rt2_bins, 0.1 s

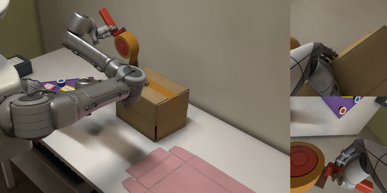R 674 219 373, 100 -2 -9, -5 74 -67, 16, tips 16 34 134, 25 66 135, 7 66 135, -12 67 130. L 639 18 156, 64 -10 -76, -75 12 -65, 104, tips 8 16 130, 25 -120 131, 6 -121 132, -11 -119 128. Base. Camera -207 -1058 1046, 54 64 -55, 77 -64 1

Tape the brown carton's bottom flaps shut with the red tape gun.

0 127 127 127 127 128 128 252 128 128 128 127 128 127 128 128 128 128 128 128 128 128 128 128 128 128 0 128 128 128 128 128 128 128 129 128 128 128 128 128 128 128
